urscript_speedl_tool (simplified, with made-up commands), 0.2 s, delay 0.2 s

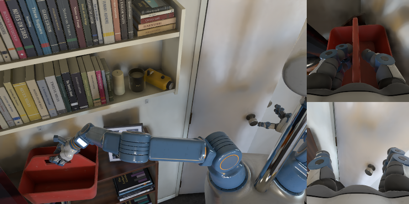R 600 963 891, -63 14 77, 75 -14 64, 115, tips 0 -72 116, 15 70 117, -15 70 117. L -427 969 657, -78 61 -8, -10 0 99, 14, tips 0 19 116, 15 -18 118, -15 -18 118. Camera 1182, 0 69 72, 100 0 0

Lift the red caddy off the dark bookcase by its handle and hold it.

right: speedl(in_tool([0.000, 0.000, 0.000, 0.00, 0.00, 0.00]), a=5)
right: rq_move(0)
right: set_thumb([0.000, 0.000, 0.000])
right: set_index([0.000, 0.000, 0.000])
right: set_middle([0.000, 0.000, 0.000])
left: speedl(in_tool([0.000, 0.000, 0.000, 0.00, 0.00, 0.00]), a=5)
left: rq_move(255)
left: set_thumb([0.000, -0.016, 0.001])
left: set_index([0.000, 0.000, 0.000])
left: set_middle([0.000, 0.018, 0.001])
